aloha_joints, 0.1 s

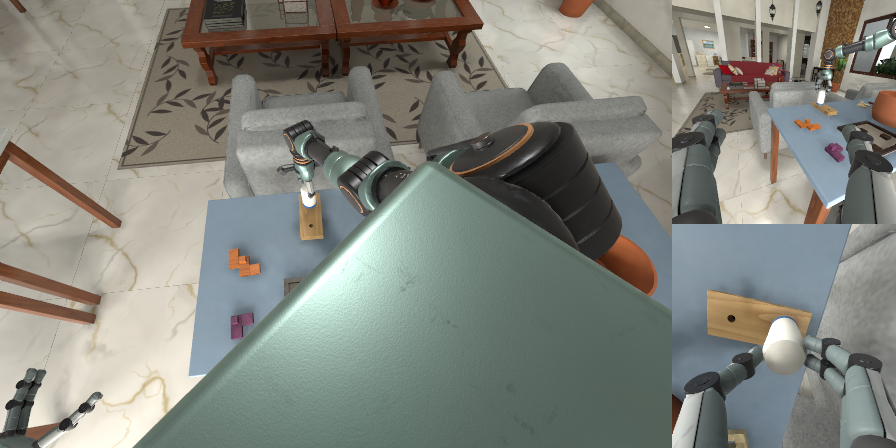R joints 33 15 38 14 -72 13, 551 -391 121, 0 0 -100, 90 -44 0, 42, tips 0 -30 145, 12 29 146, -12 29 146. L joints 23 31 19 -64 96 142, 487 352 246, 45 -89 -9, -89 -45 2, 126, tips 0 75 145, 12 -74 147, -12 -74 147. Torso joints 913. Base. Camera 98 -46 915, 32 -34 -88, -73 -68 0
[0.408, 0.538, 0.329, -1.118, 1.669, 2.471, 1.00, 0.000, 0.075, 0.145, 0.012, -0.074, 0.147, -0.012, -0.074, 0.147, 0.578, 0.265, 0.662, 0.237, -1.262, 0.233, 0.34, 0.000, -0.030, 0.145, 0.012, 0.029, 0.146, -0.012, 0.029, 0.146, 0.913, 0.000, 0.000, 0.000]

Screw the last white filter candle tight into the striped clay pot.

[0.405, 0.538, 0.332, -1.117, 1.669, 2.472, 1.00, 0.000, 0.075, 0.145, 0.012, -0.074, 0.147, -0.012, -0.074, 0.147, 0.556, 0.270, 0.725, 0.242, -1.302, 0.244, 0.22, 0.000, -0.017, 0.142, 0.012, 0.019, 0.144, -0.012, 0.018, 0.144, 0.913, 0.000, 0.000, 0.000]
